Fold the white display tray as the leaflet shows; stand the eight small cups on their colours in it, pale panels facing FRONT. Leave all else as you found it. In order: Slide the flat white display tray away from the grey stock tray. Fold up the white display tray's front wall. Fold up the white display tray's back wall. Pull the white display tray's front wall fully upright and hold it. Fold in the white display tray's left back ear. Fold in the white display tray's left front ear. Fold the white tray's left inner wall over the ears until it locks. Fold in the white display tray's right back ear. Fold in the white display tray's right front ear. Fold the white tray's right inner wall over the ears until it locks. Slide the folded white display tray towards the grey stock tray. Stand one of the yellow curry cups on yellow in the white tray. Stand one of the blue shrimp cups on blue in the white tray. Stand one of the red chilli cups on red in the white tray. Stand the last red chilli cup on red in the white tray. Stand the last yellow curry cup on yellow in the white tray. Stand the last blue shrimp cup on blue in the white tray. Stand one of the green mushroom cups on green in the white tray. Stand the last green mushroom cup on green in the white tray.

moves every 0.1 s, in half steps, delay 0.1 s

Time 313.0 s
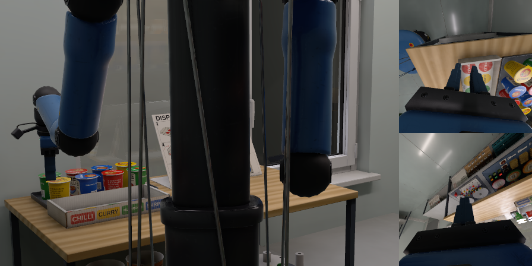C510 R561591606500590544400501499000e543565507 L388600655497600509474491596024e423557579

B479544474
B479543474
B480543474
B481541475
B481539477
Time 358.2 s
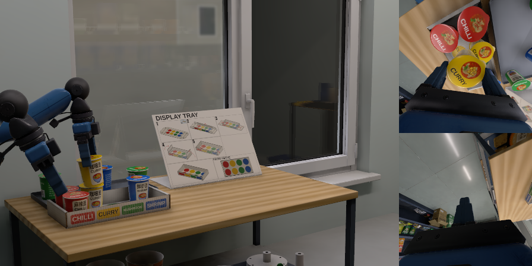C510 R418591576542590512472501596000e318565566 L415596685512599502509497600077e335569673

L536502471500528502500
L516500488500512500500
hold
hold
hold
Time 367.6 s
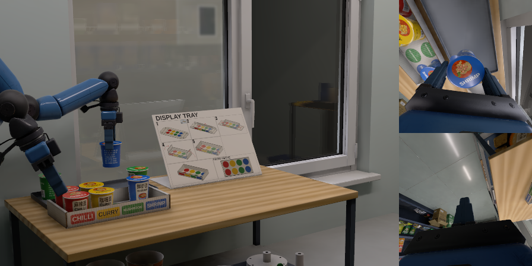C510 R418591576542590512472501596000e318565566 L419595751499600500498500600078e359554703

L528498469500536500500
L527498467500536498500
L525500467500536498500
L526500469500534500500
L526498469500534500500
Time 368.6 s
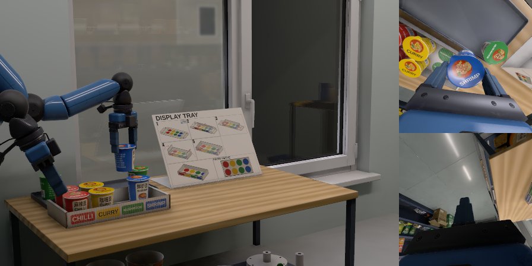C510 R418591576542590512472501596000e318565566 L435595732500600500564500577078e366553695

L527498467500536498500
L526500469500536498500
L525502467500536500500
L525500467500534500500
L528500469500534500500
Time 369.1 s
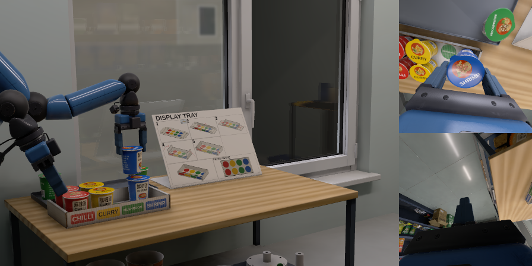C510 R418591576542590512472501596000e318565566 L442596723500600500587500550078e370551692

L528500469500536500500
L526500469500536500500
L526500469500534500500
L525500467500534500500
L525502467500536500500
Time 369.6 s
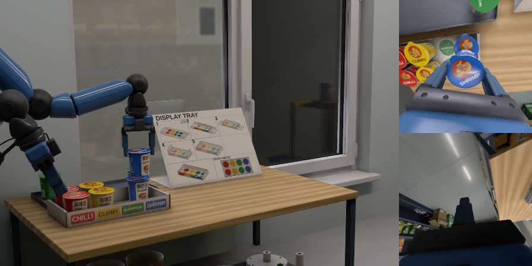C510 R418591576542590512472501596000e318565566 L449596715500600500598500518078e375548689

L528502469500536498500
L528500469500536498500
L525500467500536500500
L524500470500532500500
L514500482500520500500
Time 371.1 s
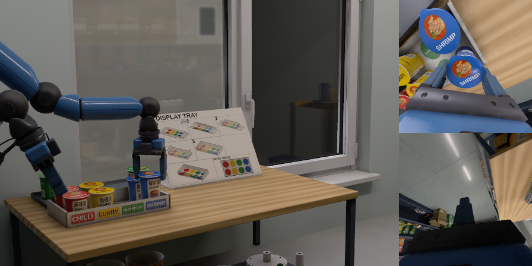C510 R418591576542590512472501596000e318565566 L458616704499600500598501478078e381543686

L500518500
hold
hold
hold
L500502500500500500510
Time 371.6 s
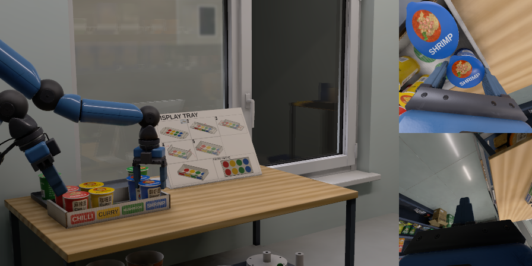C510 R418591576542590512472501596000e318565566 L458621704500600500598500478078e383542686

hold
hold
hold
L500492500
L499456502500498498500
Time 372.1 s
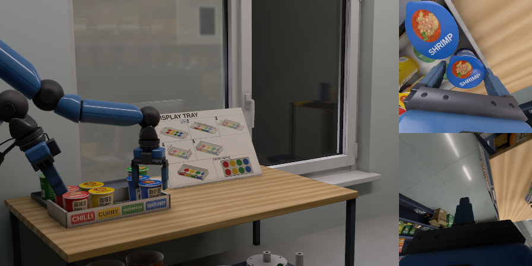C510 R418591576542590512472501596000e318565566 L458621704500600500598500478088e383542686

L496426511501494498500
L483440543501492498500
L473472578501490498500
L469492596501488498500
L470498598503488497500
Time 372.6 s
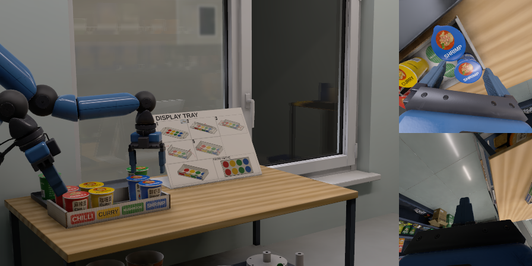C510 R418591576542590512472500596000e318565566 L454609716503600502599498485088e376546691

L469502596503490497500
L469502594503490495500
L469502596503490495500
L469504596503490495500
L469504594503490495500
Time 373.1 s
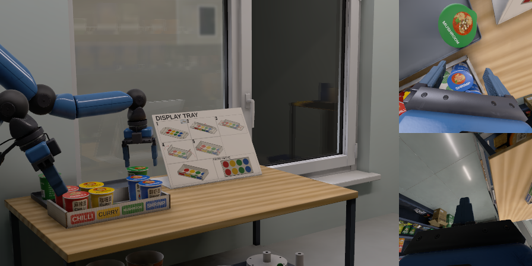C510 R418591576542590512472500596000e318565566 L447610740506600504600494494088e373546700

L469506587501490498500
L482504554502494500500
L496500517
hold
hold
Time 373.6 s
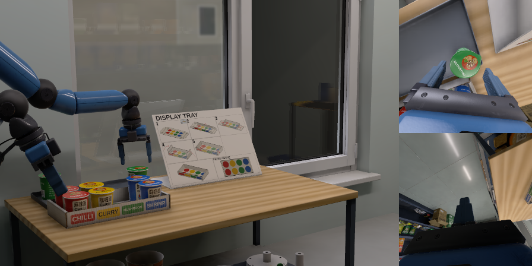C510 R418590576542590512472501596000e318565566 L441611758508600505600492500088e372542709

hold
hold
L500520502
L503540503
L505544503
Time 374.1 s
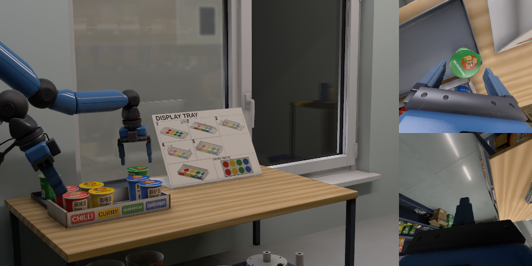C510 R418591576542590512472501596000e318565566 L441614758507600506600493500088e373541709

L504538501
L502522500
hold
hold
hold
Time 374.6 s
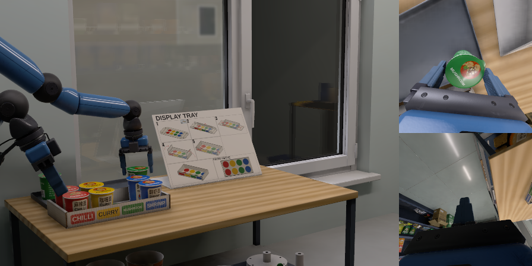C510 R418591576542590512472501596000e318565566 L442621758507600506600493500088e375538711

hold
L500500502
L499500502
hold
hold
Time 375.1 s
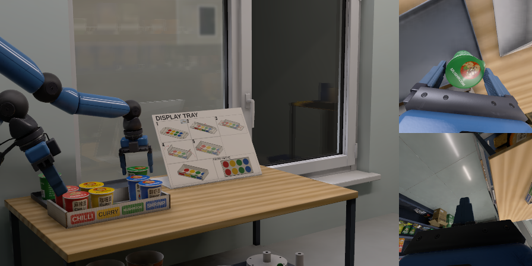C510 R418591576542590512472501596000e318565566 L442621758507600506600492500088e375538711

hold
L500498500500500498488
hold
hold
hold
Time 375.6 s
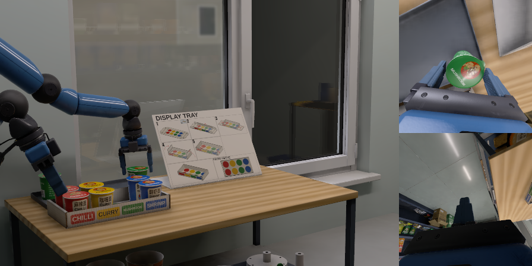C510 R418591576542590512472501596000e318565566 L442620758508599506600492500082e375539711

hold
hold
L500480498500496500500
L497444497500494500500
L495428497500486500500
L496434499500474502500
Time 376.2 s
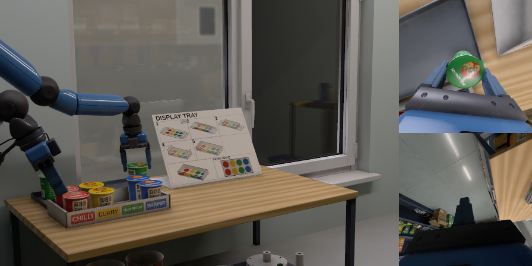C510 R418591576542590512472501596000e318565566 L442613758508599506600491504078e372543708

L498444499500466502500
L499450494500464500500
L497456488498464500500
L495464481498464500500
L491472469500464500500
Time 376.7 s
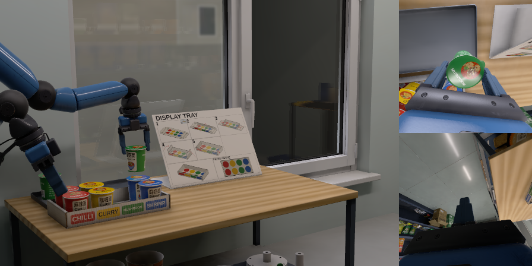C510 R418591576542590512472501596000e318565566 L441599756505600508593492536078e371544706

L486482458500464500500
L486492450500464500500
L485496446500464500500
L485498444499464502500
L485500446499464502500
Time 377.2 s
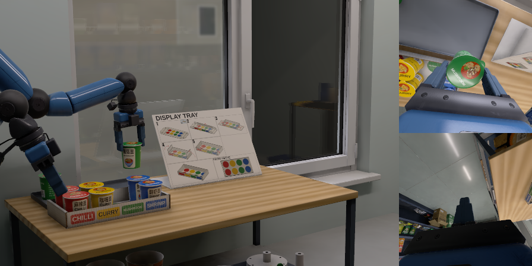C510 R418591576542590512472501596000e318565566 L437595744503599510575491566078e367551698

L485500446500464500500
L483500444500464500500
L483500444500466500500
L485502444500466498500
L483504444499464496500
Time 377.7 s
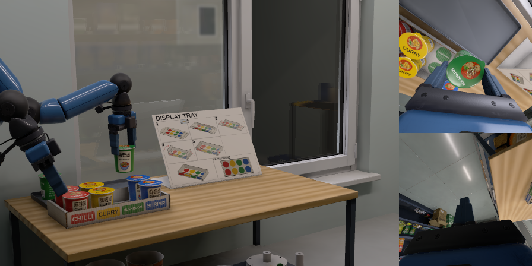C510 R418591576542590512472501596000e318565566 L432595728499599510548491587078e362557690

L482504443499464496500
L482504443501464496500
L483504444501466496500
L486502458499474496500
L493500479500488498500
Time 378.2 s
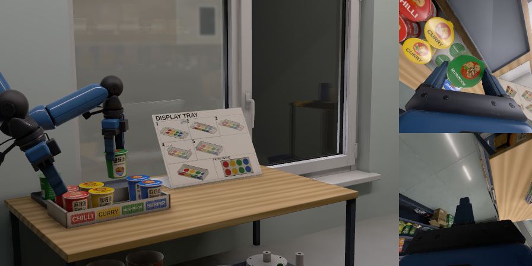C510 R418591576542590512472501596000e318565566 L428596713500599511517489598078e354562682

hold
hold
hold
hold
L502542501497498505500
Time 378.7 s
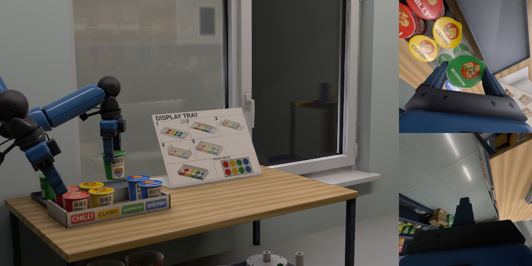C510 R418591576542590512472501596000e318565566 L427597712500599511514489598078e354562682

L506582501496498509500
L504594499498500509500
L502588500499500502500
L500566502
L499540502
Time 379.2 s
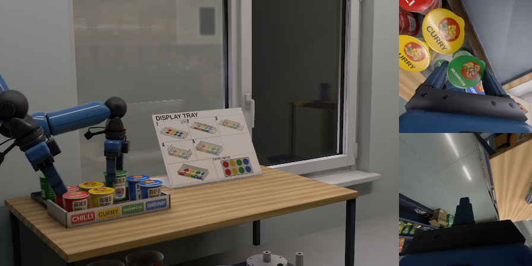C510 R418591576542590512472501596000e318565566 L428618712495600508513492599078e355562682

L498518500
hold
hold
hold
L498504500500500500510
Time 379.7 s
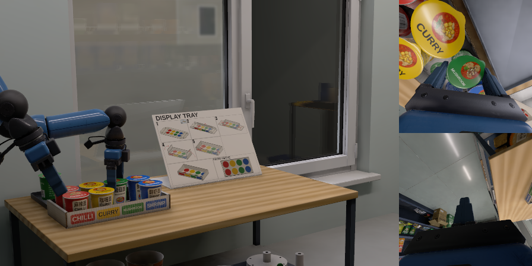C510 R417591576542590512472500596000e318565566 L428621712496600509513492599078e355562682

hold
hold
hold
hold
hold
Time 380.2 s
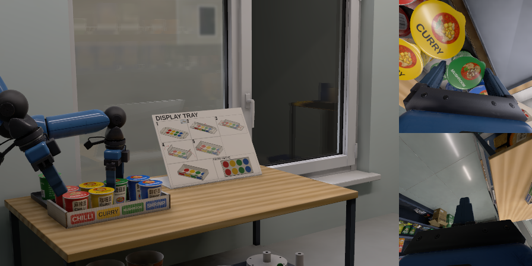C510 R418591576542590512472501596000e318565566 L428621712496600509513492599088e354562682

L500492500
L500456498500494500500
L494424499500488498500
L462440513500478498500
L427474530497470497500
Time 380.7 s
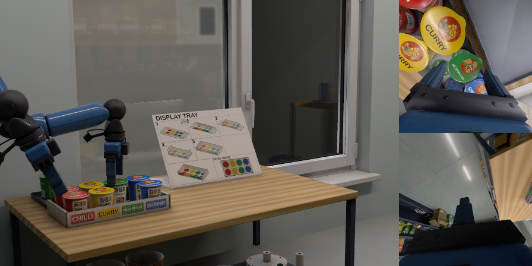C510 R418591576542590512472501596000e318565566 L427611712497600508507492599088e352563682

L410494538497468497500
L405500541497466497500
L403502541498466499500
L405504541498468499500
L409504540498468499500
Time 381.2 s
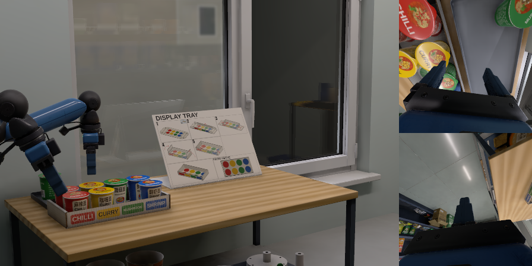C510 R417590576542590512472501596000e318565566 L402609723498600505475495597088e334568681

L407504540498466499500
L407506540498466499500
L405508541498468499500
L407508540498468499500
L412508537498470499500
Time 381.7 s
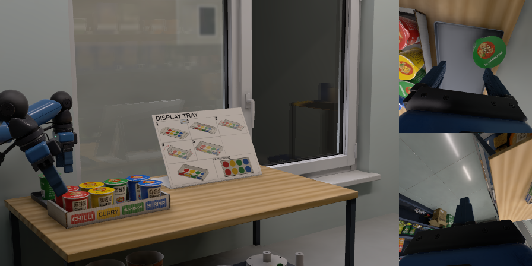C510 R418591576542590512472500596000e318565566 L376611735500600501446499584088e323570676

L446506523498482500500
hold
L500500502
hold
hold
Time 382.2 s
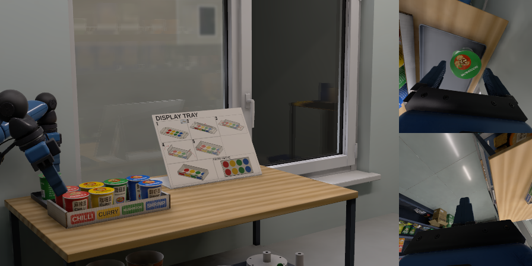C510 R418591576542590512472501596000e318565566 L366612739500600499437500578088e322570675

hold
L500516500500502500500
L500534500500504500500
L500540500500504500500
L500534500
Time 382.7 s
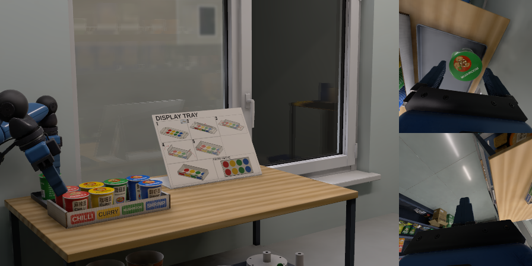C510 R418591576542590512472501596000e318565566 L367617739500600499439500579088e321570675

L500520500
hold
hold
hold
L500500500502500500488
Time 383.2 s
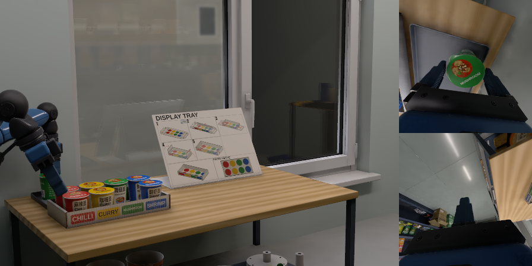C510 R418591576542590512472501596000e318565566 L367621739500600499439500579088e321570674

hold
L500498500500500500500
hold
L500500500
hold
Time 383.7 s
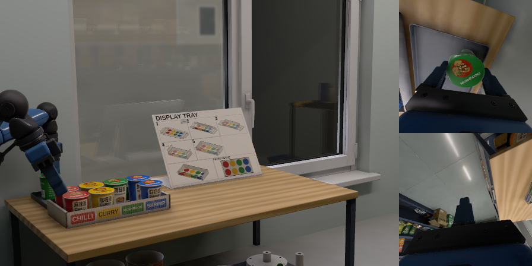C510 R418591576542590512472501596000e318565566 L367620739500600500439500579078e321570674

L500482498500504500500
L499448496502508500500
L497434497505516497500
L497444497509526496500
L497452495511534495500
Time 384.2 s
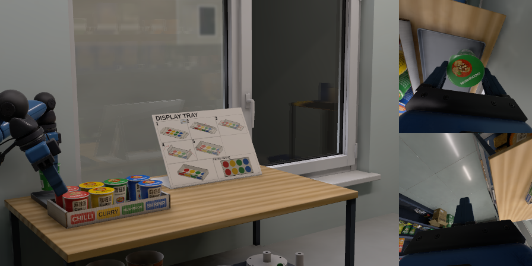C510 R418591576542590512472501596000e318565566 L366609739502600504450498586078e320570673

L496452493511536495500
L502456491512534497500
L510462489512534497500
L518470488510536498500
L525478482504536499500
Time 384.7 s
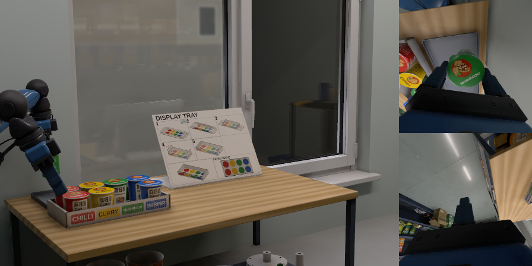C510 R418591576542590512472501596000e318565566 L368598736509599513481489598078e318570670

L534486478502536501500
L541492474502536501500
L545496473500536502500
L545496473500536502500
L547498473502538501500
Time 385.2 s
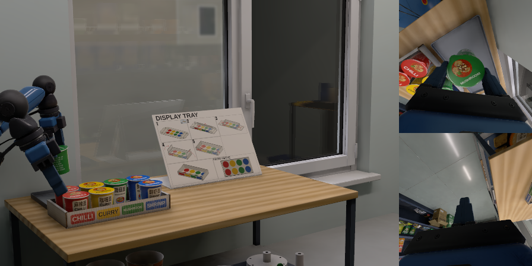C510 R418591576542590512472501596000e318565566 L378596729511599511513487598078e319570671

L547498473502538501500
L547498473500536502500
L545498473500536502500
L546500471502536501500
L547498473502536501500
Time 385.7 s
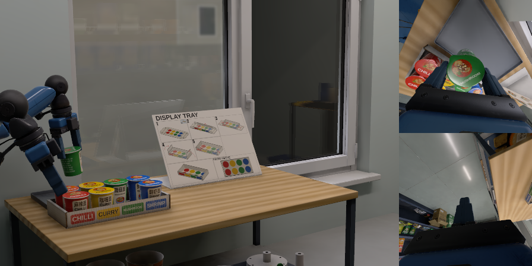C510 R418591576542590512472501596000e318565566 L392595721512599509550486586078e324570675

L547498473500536502500
L547500473500536502500
L547500473503536503500
L547498473502538501500
L547500473502538501500
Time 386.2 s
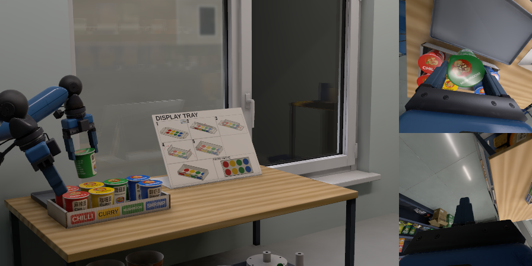C510 R418591576542590512472501596000e318565566 L405595713512599507577486563078e332569677

L547500473502536501500
L547500473501536504500
L549500472499536504500
L551500472499536506500
L549500472499536506500
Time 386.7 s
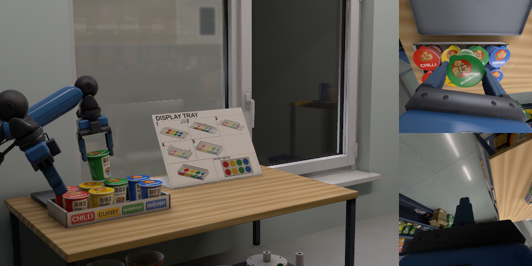C510 R418591576542590512472501596000e318565566 L418596705510599504594490532078e342567679

L549500474499536506500
L549500474499536506500
L549500472499536506500
L549500472499536506500
L549500474499536506500
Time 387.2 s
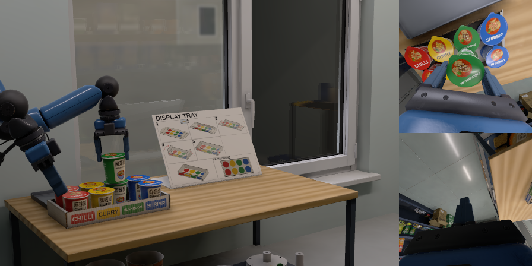C510 R418591576542590512472501596000e318565566 L432596697504600501600496497078e356562680

L549500474499536506500
L539500481499526504500
L518500490500512502500
hold
L498498500500500498500
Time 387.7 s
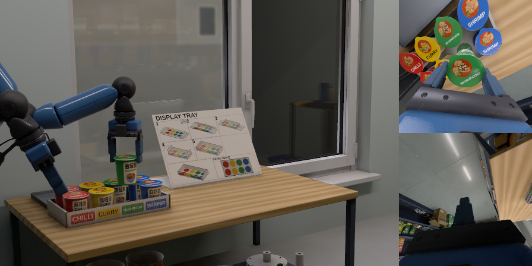C510 R418591576542590512472501596000e318565566 L440597693500600501598500478078e364558679

hold
hold
L500542500
L500584500
L498596500
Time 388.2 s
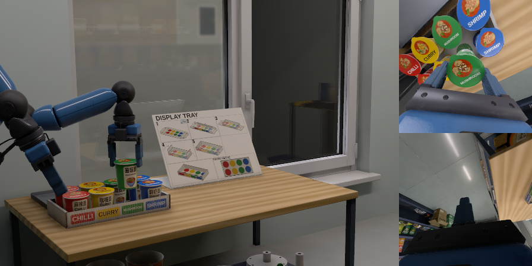C510 R418591576542590512472501596000e318565566 L440606693500600500598500478078e362559679

L498588500
L498566500
L500540500
L500518500
hold
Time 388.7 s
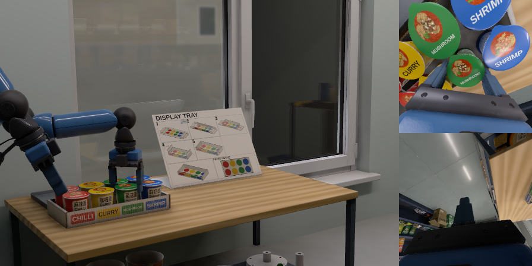C510 R418590576542590512472501596000e318565566 L440621693500600500598500478078e361559679

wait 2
R500500500500500500540 L500504500500500500510
R500500500500500500540
R500500500500500500540
R502500501500500500540
R502500501500500500540
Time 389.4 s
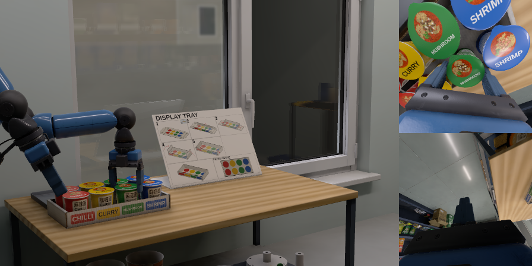C510 R417591576542590512472500596014e318565566 L440621693500600500598500478086e361559679

R500498500500500500540
R498498499500500500540
R498500499500500500539
R500500500
hold
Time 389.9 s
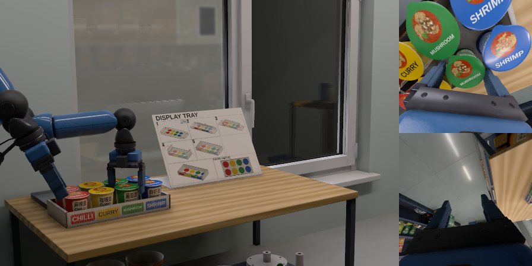C510 R417591576542590512472500596086e318565566 L440621693500600500598500478088e361559679

L500492500
L500458500
L499422504
L499412523503500493500
L498418546507500484500
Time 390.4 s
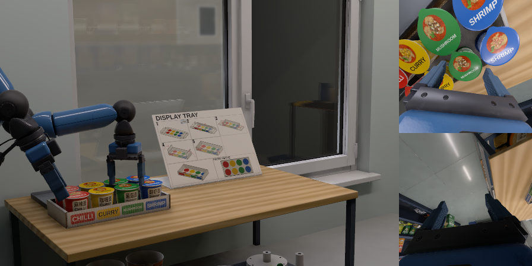C510 R418591576542590512472500596089e318565566 L440610694502600501598499478088e360560679

L498424560508500480500
L497428566507500478500
L500428568509500477500
L501432564509500479500
L499458539505500486500
